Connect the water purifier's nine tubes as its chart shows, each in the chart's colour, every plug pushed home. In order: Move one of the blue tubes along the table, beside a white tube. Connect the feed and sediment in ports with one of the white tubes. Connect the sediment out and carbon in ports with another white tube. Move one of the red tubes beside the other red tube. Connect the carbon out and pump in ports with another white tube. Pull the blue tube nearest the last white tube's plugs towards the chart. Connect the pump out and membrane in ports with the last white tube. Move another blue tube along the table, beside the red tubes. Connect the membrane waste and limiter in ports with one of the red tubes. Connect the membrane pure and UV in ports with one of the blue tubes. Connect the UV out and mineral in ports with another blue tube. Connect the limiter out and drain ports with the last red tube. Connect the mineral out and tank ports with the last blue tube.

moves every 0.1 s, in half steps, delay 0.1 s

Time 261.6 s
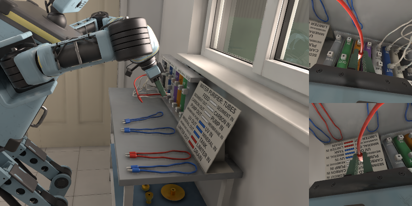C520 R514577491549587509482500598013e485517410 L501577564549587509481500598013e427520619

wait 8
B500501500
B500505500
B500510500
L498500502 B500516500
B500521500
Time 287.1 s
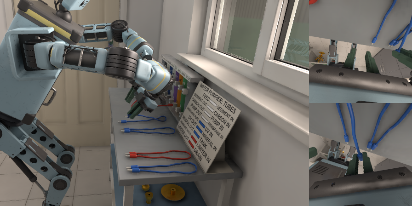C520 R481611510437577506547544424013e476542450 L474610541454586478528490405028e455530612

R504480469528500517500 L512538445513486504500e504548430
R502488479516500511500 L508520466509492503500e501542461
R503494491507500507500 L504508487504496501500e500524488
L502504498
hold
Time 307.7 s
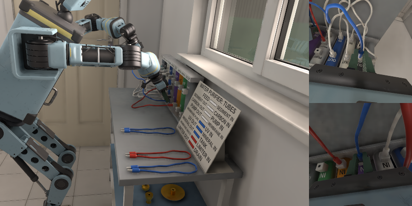C520 R528618586546588510480499598013e478548512 L490579641549587509481500598013e402527683

R515498503
R506498501
hold
R506498501
hold
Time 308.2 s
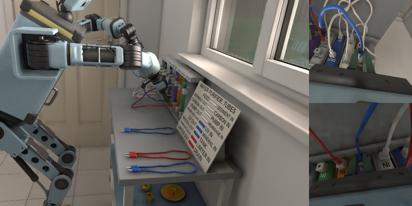C520 R528618586548587511480499598013e478547511 L490579641549587509481500598013e402527683

hold
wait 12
R506498501502500498515
hold
hold
hold
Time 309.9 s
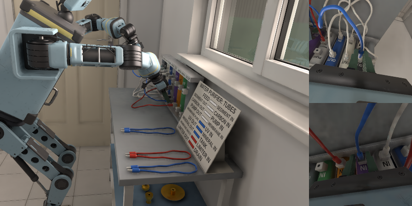C520 R529618586548587511480498598028e478547511 L490579641549587509481500598013e402527683

R498500500
R498496500 L502500498
R496490499 L503502493
R489480498 L505502483500498500500
R483468495 L507502472500496500500
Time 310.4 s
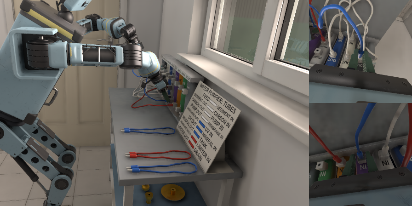C520 R528617586549587511480498598028e478547511 L490579640549587509481500598013e403526683

R469434483498502500500 L509504462500496502500
R454392470 L514506453500496502500
R445366463500504500500 L517504446500496500500
R440360460500506502500e493400450 L516504440500496500500e549480469
R447380467498506502500 L517506436498496500500
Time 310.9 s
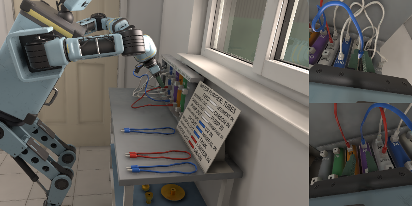C520 R517591580549586510482498598028e480531501 L494580628548587512477500597013e413524678

R457410477498506500500 L516506434498496500500
R465434484498508500500 L517506436500496502500
R467440486498510500500 L518504440500496502500
R469454477498518500500 L519504448
R472470469500528500500 L519506458
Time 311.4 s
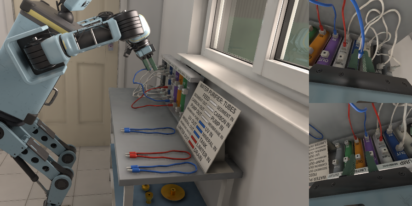C520 R506569574550586506489500599028e476514495 L498582611546588513473500596013e427520667

R476490458500538500500 L519508472
R480506449500548500500 L519508482
R482514444500552500500 L520506488500502500500e515498483
R482514444500552500500 L521506490500504500500e512496486
R481516442500554500500e497494496 L521506490500504500500
